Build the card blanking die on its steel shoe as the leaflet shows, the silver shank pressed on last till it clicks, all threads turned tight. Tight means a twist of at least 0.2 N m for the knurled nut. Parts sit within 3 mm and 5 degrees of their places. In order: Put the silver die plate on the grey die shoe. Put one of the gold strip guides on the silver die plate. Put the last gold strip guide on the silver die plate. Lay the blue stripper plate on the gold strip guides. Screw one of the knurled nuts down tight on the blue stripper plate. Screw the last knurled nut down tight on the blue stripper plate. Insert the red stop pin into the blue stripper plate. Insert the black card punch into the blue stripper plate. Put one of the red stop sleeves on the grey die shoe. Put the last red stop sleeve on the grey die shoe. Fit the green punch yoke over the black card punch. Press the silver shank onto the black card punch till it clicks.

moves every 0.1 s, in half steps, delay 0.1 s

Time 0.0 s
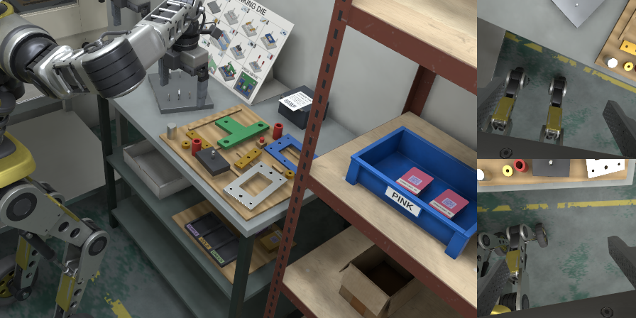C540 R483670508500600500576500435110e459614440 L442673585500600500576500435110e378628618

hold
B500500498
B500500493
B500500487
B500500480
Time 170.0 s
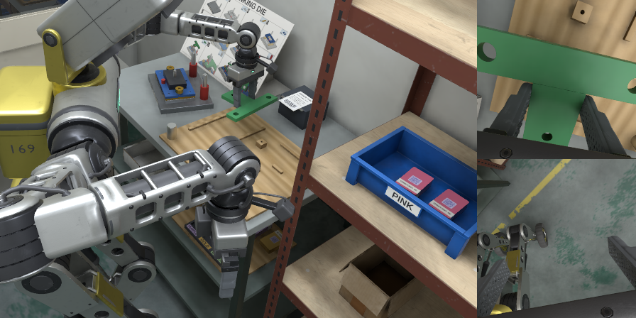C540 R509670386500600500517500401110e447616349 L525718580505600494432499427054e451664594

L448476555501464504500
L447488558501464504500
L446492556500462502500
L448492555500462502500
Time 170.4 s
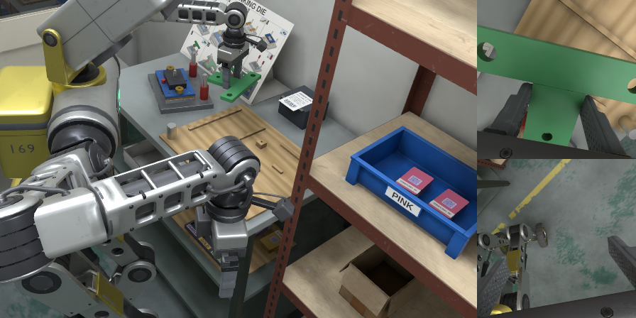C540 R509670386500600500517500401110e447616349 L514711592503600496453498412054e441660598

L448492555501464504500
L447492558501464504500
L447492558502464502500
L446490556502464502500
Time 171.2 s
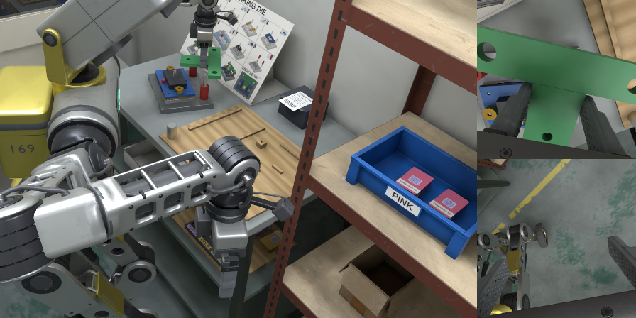C540 R509670386500600500517500401110e447616349 L490708618500600499511499401054e420650598

L459504543502472502500
L467512534502478500500
L479520522502486500500
L491522510500494500500
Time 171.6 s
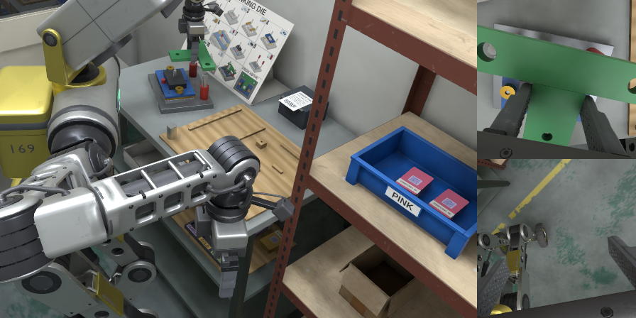C540 R509670386500600500517500401110e447616349 L482710626500600500529500404054e416648598

L498518502
hold
hold
hold
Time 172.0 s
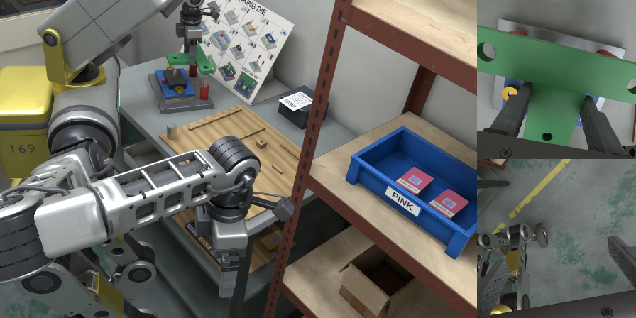C540 R509670386500600500517500401110e447616349 L481714628499600500532500405054e416648598

hold
hold
L502496498
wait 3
L500506500500498500500
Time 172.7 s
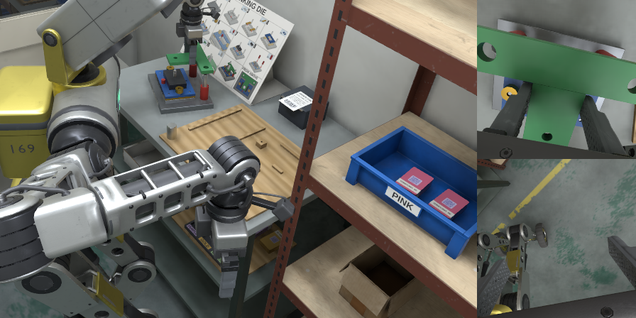C540 R509670386500600500517500401110e447616349 L481714627500600500531500405054e416648598

L500514500
L500518500
L500514500
L500512500
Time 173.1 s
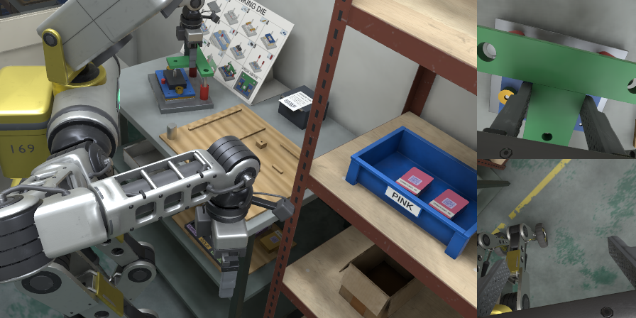C540 R509670386500600500517500401110e447616349 L481717627499600500532500405054e417649598

L500512500
L500518500
L500530500
L500534500
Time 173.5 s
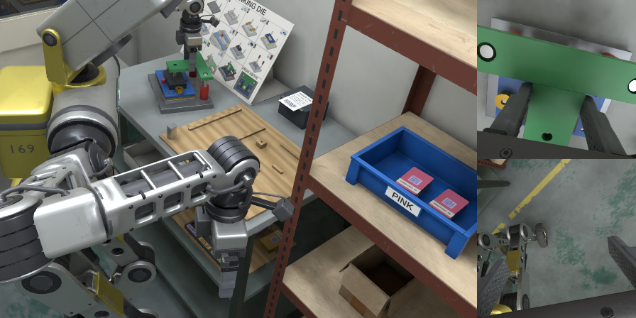C540 R509670386500600500517500401110e447616349 L481721627499600500532500405054e418649598

L500534500
L500528500
L500520500
L500508500
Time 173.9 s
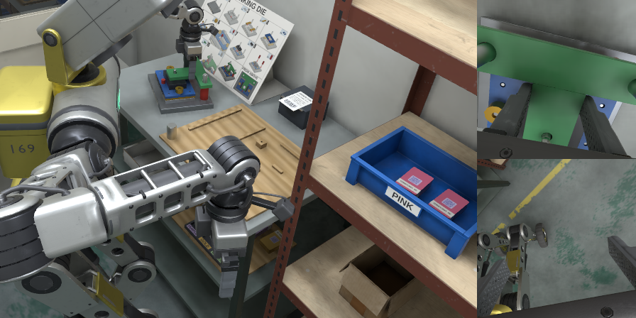C540 R509670386500600500517500401110e447616349 L481728627499600500532500405054e419651598

hold
hold
L500504500500500500512
hold
hold
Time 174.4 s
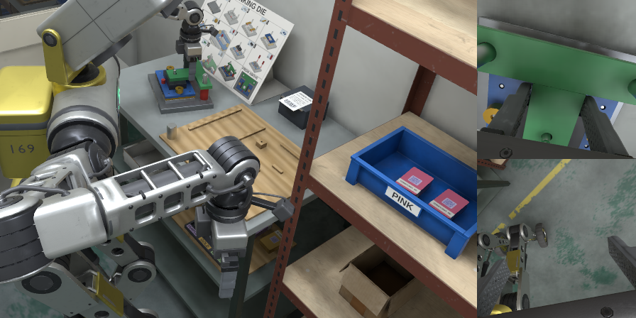C540 R509670386500600500517500401110e447616349 L481729627500600500532500405066e420651598

hold
hold
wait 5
L500474500
L499450494500500500497
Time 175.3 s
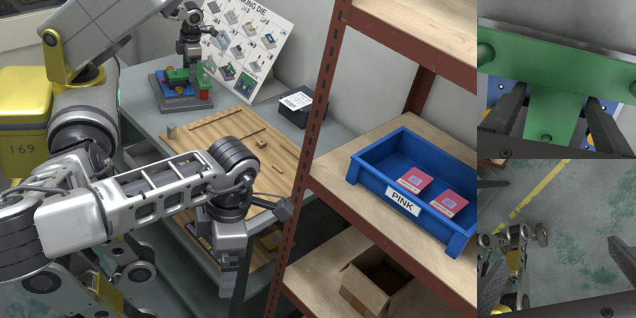C540 R509670386500600500517500401110e447616349 L481729627499600500532500405066e420651598

L493452461
L491468424
L488486405e462484492
L487498401500498500495e466490491
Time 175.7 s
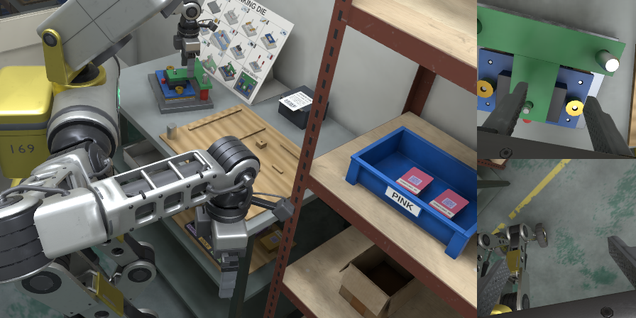C540 R509670386500600500517500401110e447616349 L480720617500600501532501405063e414646597

L487504399e474486492
L487506399498500500497
L489506398
L489506400498500500497
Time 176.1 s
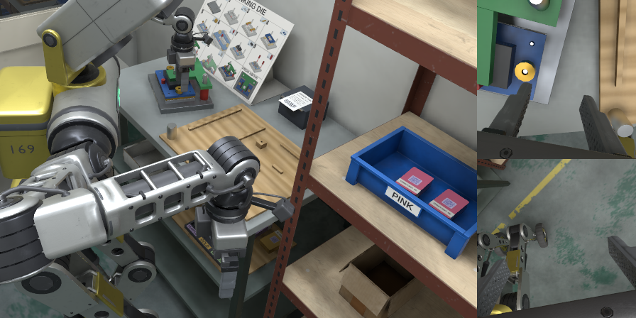C540 R509670386500600500517500401110e447617349 L477720594500600501533501406055e409644596

L488508403
L488508405500500500497
L489510409
L490514418
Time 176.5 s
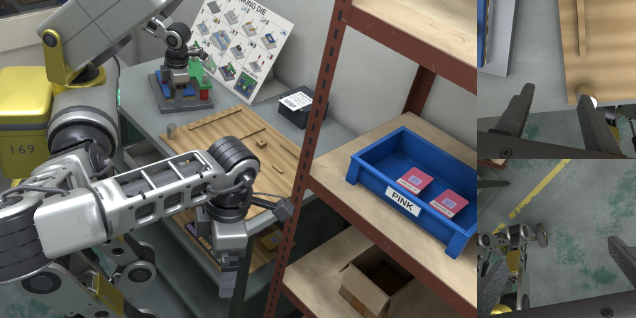C540 R509670386500600500517500401110e447616349 L474722571500600501533501406049e411645596

L492520439
L493524461
L497526480
L499524492
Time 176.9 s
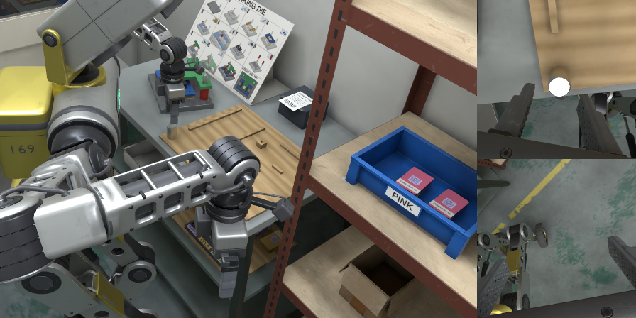C540 R509670386500600500517500401110e447616349 L473727561500600501533501406049e415648598

L500514500
hold
hold
hold
L502514502
